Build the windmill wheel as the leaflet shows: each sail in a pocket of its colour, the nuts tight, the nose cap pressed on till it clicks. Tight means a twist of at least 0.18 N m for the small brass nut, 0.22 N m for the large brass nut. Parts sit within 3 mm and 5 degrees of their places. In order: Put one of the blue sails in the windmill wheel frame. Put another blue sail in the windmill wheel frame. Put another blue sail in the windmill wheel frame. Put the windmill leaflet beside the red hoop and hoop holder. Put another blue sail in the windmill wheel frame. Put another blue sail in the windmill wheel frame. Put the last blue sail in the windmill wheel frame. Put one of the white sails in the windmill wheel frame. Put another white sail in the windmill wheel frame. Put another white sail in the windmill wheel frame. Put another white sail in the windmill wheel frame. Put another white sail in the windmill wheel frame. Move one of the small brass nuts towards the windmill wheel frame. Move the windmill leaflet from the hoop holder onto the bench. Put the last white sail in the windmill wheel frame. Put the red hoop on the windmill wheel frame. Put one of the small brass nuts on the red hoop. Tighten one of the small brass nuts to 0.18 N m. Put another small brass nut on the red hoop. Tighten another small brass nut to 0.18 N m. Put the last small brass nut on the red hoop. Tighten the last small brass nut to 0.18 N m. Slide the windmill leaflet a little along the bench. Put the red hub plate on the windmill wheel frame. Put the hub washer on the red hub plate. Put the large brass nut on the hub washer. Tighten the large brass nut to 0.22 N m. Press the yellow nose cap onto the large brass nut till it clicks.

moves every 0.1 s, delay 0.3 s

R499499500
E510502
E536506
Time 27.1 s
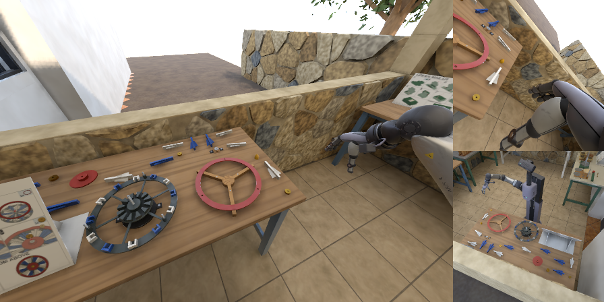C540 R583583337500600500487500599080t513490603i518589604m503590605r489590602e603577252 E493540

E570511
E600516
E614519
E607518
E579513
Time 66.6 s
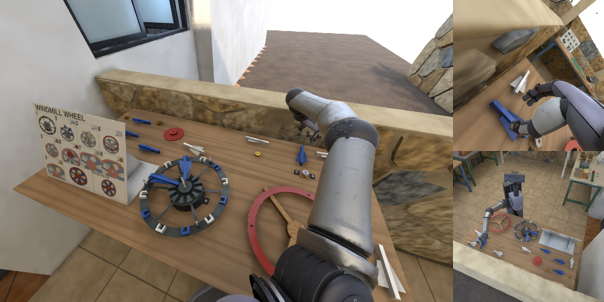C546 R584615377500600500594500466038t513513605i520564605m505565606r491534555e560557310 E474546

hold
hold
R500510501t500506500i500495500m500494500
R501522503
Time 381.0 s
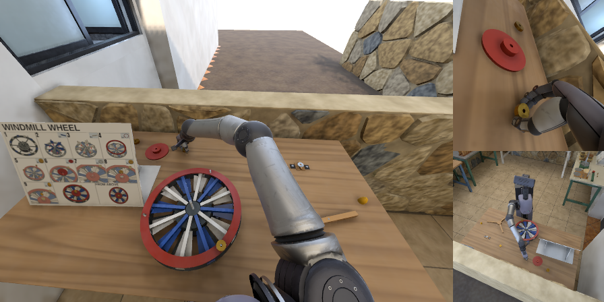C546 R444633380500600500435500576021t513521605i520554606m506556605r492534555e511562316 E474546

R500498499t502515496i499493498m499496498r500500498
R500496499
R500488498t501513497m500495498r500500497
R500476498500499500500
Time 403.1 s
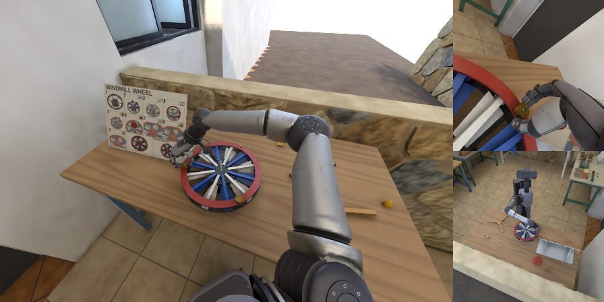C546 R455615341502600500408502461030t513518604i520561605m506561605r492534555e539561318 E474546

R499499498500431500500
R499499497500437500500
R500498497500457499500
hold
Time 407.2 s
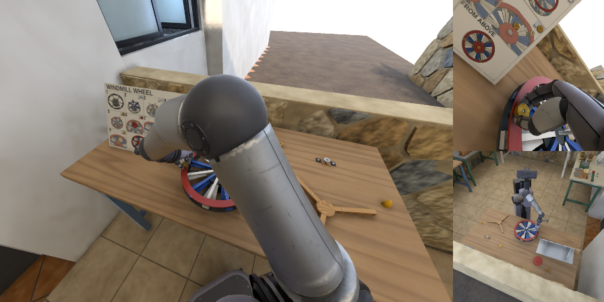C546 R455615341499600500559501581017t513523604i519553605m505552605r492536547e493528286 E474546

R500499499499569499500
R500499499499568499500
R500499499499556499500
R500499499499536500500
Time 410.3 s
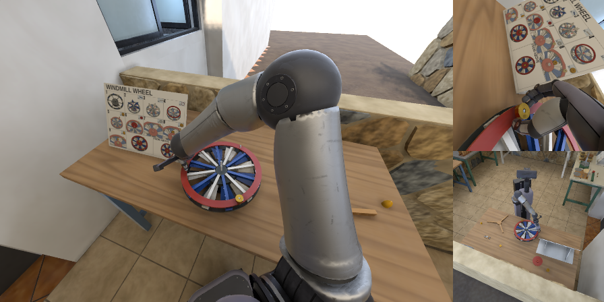C546 R455615341501600499442502582031t512517604i520561605m506561605r492534555e524526298 E474546

R501499501501448501500
R501499500501444500500
R501499500500439500500
R500499499500435500500
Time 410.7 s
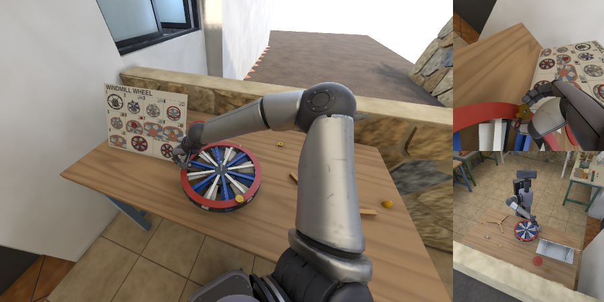C546 R454615340501600499407501537031t512517604i520561605m506561605r492534555e542545311 E474546

R499499499499433501500e466538515
R499499498500432502500
R499500498500432501500
R500500498500432501500
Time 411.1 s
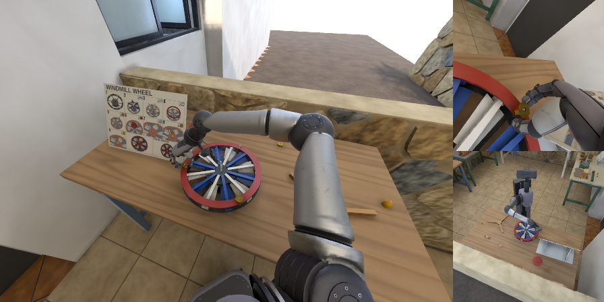C546 R455615341502600500405502470031t512517604i520561605m506561605r492534555e539561318 E474546

R499499497500432500500
R499499497500443500500
R499498497500464499500
hold
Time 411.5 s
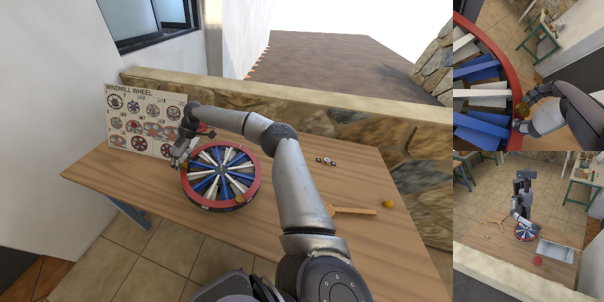C546 R455615341500600501452501412031t512517604i520561605m506561605r492534555e520567319 E474546

R501499499501495499500
hold
hold
Rt500503500i500497500m500496500
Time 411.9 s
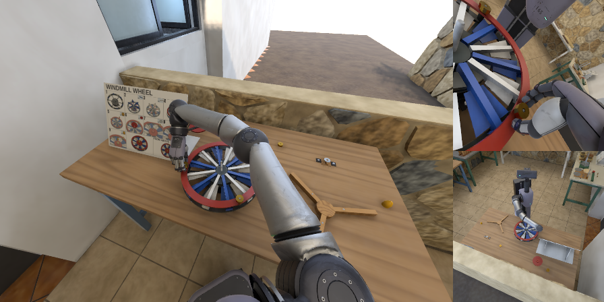C546 R455615340500600500490500400031t512517604i520561605m506561605r492534555e510568317 E474546

Rt500504500m500495500
Ri500497500
Rt500503500i500497500m500495500
Rt500503500i500497500m500495500
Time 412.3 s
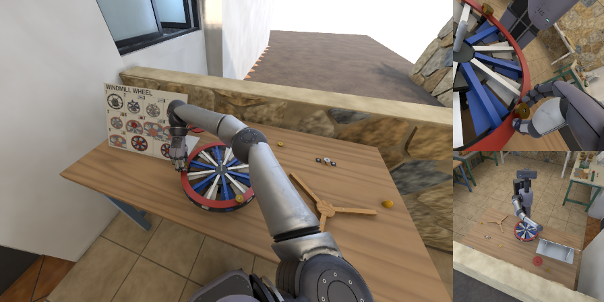C546 R455615341500600500492501400026t512519604i520559605m506558605r492534555e510568317 E474546

Rm500498500
Rt500498501i500497501m500501500
R500499499500503500500t500498500
R500499499500522500500i500496500
R500499500500543500500t501507499i500498499m499496499e547497508
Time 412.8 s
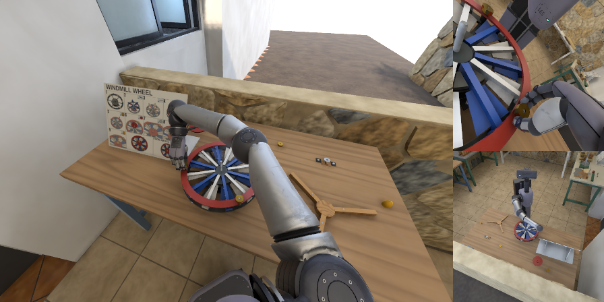C546 R455615341500600501492501400022t512521604i520555605m506555606r492534555e510568317 E474546

R500499500500560500500t501517496i499493497m499492497r500500499
R500499500500567500500t503525492i498489496m499487495r500500498
R499499500500569500500t503526490i498486495m500485493
R499499499500570501500m500484493r500500498e558480492
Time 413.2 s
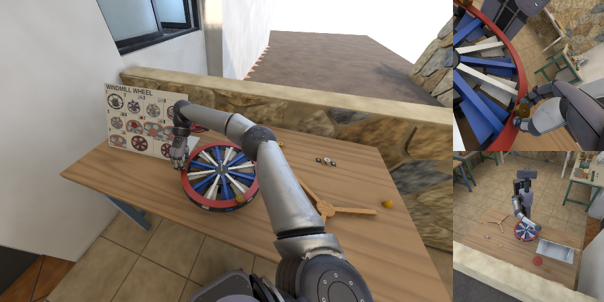C546 R455615341501600501456501410019t513523604i520554605m505556606r492534555e521567319 E474546

R499498500500570501500r500500498
R499498500500569502500r500500498
R499498500500564502500r500500498
R498499499500559502500
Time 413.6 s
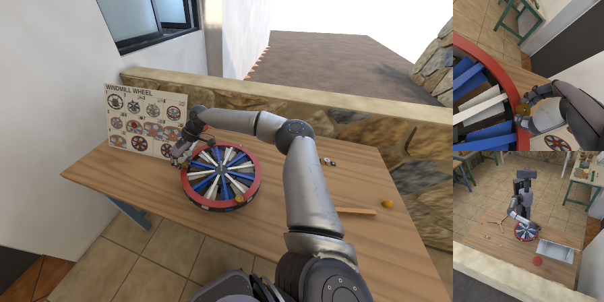C546 R455615341503600500406503467017t513525604i521553605m506555605r492534552e540561318 E474546

R498499499500555501500r500500498
R499499499500553501500e446424455
R500499499500552500500t503525490i497490496m498487494r500500498
R501498500500555500500t504527489i497489496m498486494r500501498e416443437
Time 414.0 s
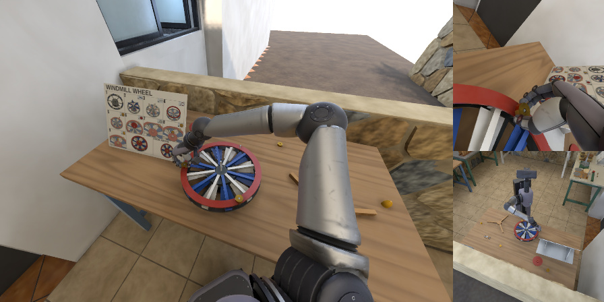C546 R454615341501600499404501528017t513524604i521552605m506554605r492534550e543548313 E474546

R501498501501560500500e417463439
R501498501501565500500
R501498501502568500500t503522492i498490497m500488495r500501499
R501499500501556500500t502518494i498492497m501490496
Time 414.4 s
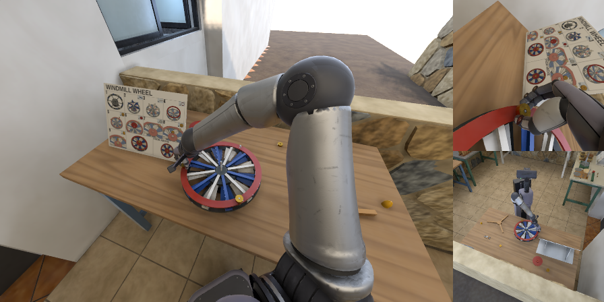C546 R455615341500600498444502583016t512524604i520553605m504554605r492535548e516522292 E474546

R501499500501535500500
Rt502522492i498490497m501490496
Rt502519493i499492497m500491496
Rt502522492i499491497m499489496
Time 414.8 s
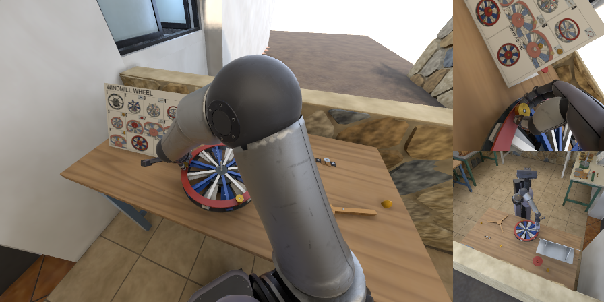C546 R455615341500600499505501600017t513523604i520553605m505554605r492536547e500522283 E474546

R500499499t502525490i498489496m499488494
R500499499500501500500t503530487i497487495m500485493
R500499500500508500500t503531486i497486495m500485493
R500499500500515500500
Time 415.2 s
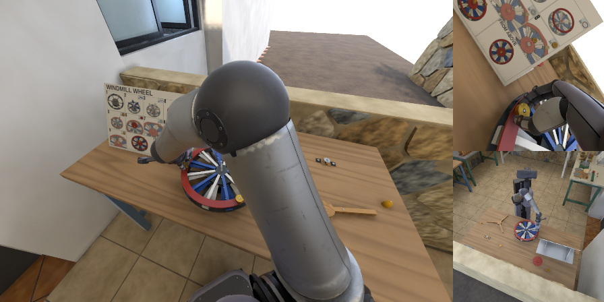C546 R455615341499600500509500600017t513523604i521552605m505554605r492536547e499523282 E474546

R500499500500520500500t503529488i497487495m499486494e491507502
R500499500500522500500t505531485i497486494m500485492
R500499500500523500500
R500499500500523500500e492510507
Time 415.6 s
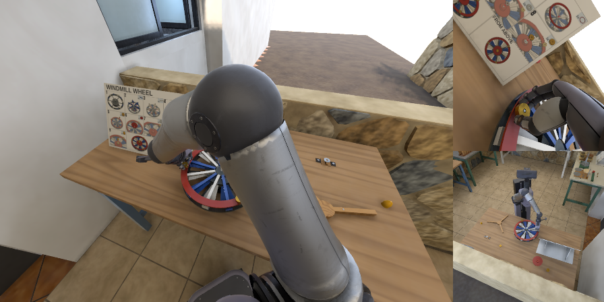C546 R455615341499600500519500598016t511524604i521552605m505553605r492536547e498523282 E474546

R500499500500523500500e495510512
R500498500500523500500
R500498500500523500500
R500498500500523500500e494513510
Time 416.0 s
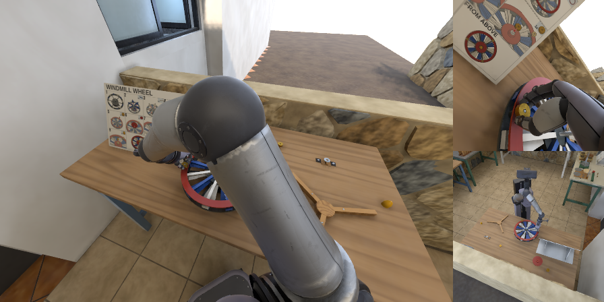C546 R455615341499600500547500589016t510524604i521552605m506554605r492536547e494527284 E474546

R500498500500523500500t509531486e497514513
R500499500500521500500
R500498500500515500500t509528488i497488496m498484493
Rt510531485i497487495m498483492
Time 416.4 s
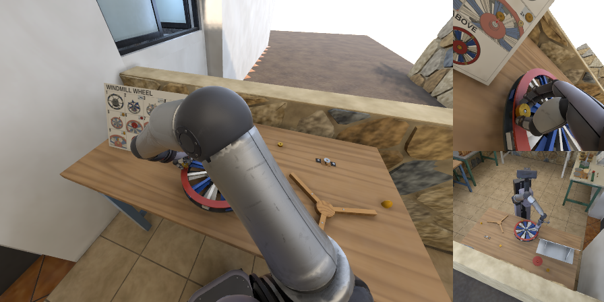C546 R455615341499600500568500573016t509524604i521551605m506555605r492536547e492531287 E474546

hold
hold
R500499500500501500500
R500499500500506500500
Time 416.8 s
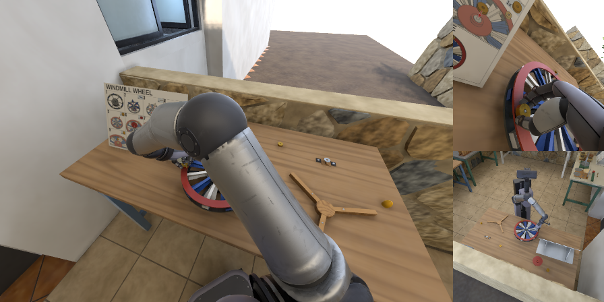C546 R455615341499600500577500564016t510524604i521552605m505554605r492536547e491533289 E474546

R500498500500513500500
R500498500500518500500
R501498500500521500500
R501499500500521500500t509531485i496486494
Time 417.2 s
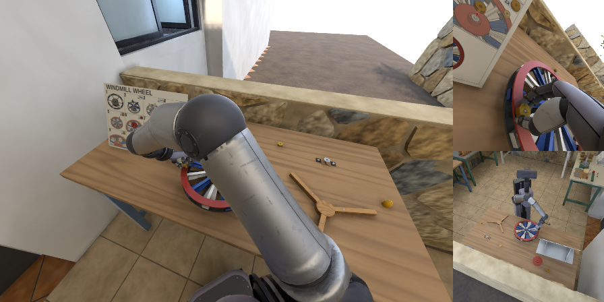C546 R455615341500600500581500559015t511525604i521552605m504554605r492536547e490534289 E474546

R501499500500522500500
R501499500500522500500e495514509
R501498500500522500500
R501498499500522500500
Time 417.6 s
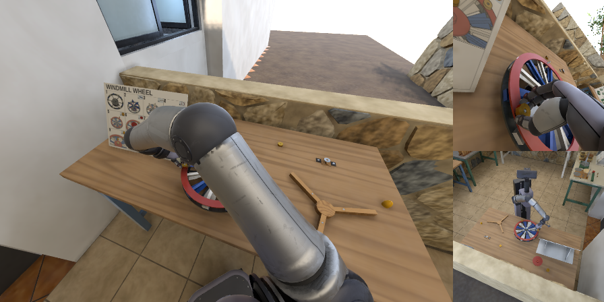C546 R455615341500600500592500539016t511525604i520552605m504554605r492536547e488538290 E474546

R501499499500520500500
R501499498500515500500t512531485
R501498498
hold
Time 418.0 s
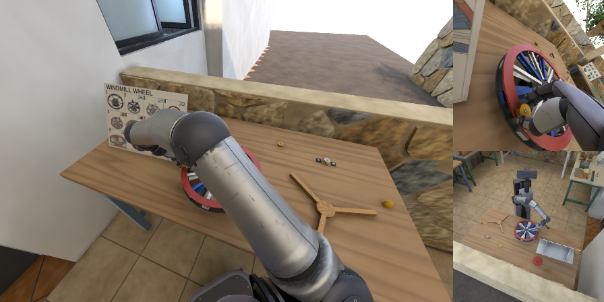C546 R455615341500600500599500516016t508525603i520552605m504555605r492536547e486543293 E474546

hold
Rt514531485
hold
R501498498500504500500
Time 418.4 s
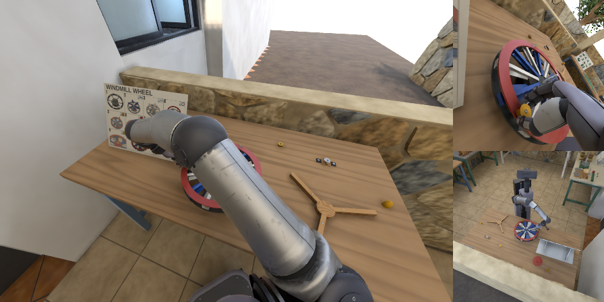C546 R455615341500600500600500509016t508525603i520552605m504555605r492536547e485544293 E474546

R501498498500509500500
R501499498500514500500
R501499498500517500500
R501499498500516500500t514532484
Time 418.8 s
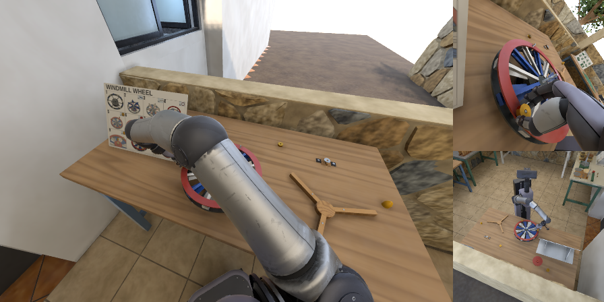C546 R455615341500600500600500507016t510525604i520552605m504555605r492536547e485544293 E474546

hold
hold
hold
hold
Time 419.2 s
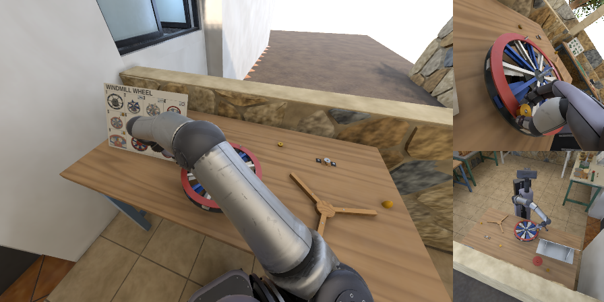C546 R455615341500600500599500490016t510525604i520552605m505555605r492536547e485548295 E474546

R501498498500506500500
R501498498500511500500
R501498498500515500500
R501499498500515501500t515532484i497485494m500482491
R501499498501512501500
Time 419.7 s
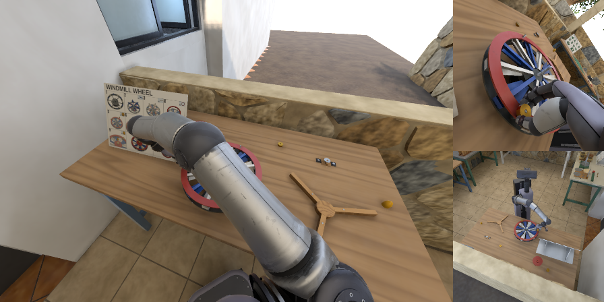C546 R455615341500600500599500486016t510525604i520552605m505555605r492536547e484549296 E474546

R501499500
hold
R501499501500501500500
hold
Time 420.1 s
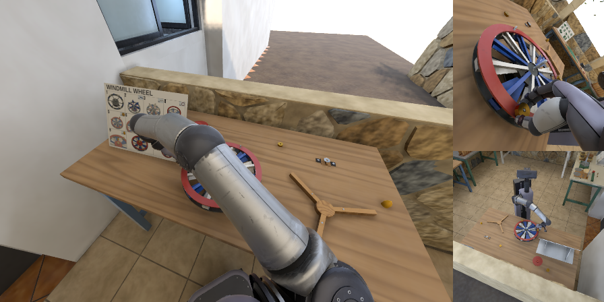C546 R455615341499600500596501472017t511524604i519554605m507554605r492536547e484551298 E474546

hold
Rt509518494i499491497m498491496
Rt500501500i500499500m500499500
Rt500499500i500502500m500501500
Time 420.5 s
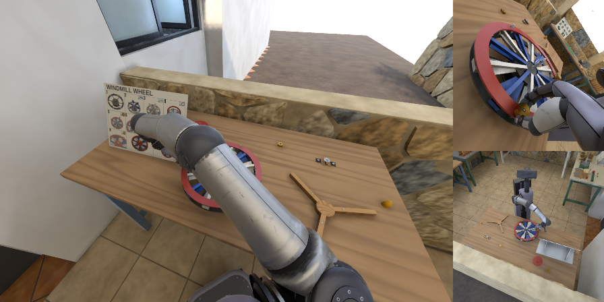C546 R455615341500600500596500471017t511524604i519554605m508554605r492536547e484552298 E474546

R501497501t501498500i500503500m501503500
R501489501t502497500i500504500m501504500
R503478502500498500500t502493500i500508500m500508500r500499502
R511472504500493500500t502486499i500514500m499514499r500499504e511481498
R520472508500488500500t501489500i500511500m499511500r500499504
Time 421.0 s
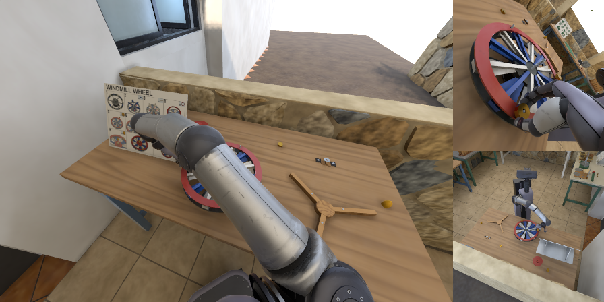C546 R455615341500600500596500470023t510521604i519556605m508557605r492536547e484551298 E474546

R530479512500482500500t501494500m498506500r500499505
R535487515500479500500r500499504
R538494516500476500500r500499504
R539497516500476500500m499500500
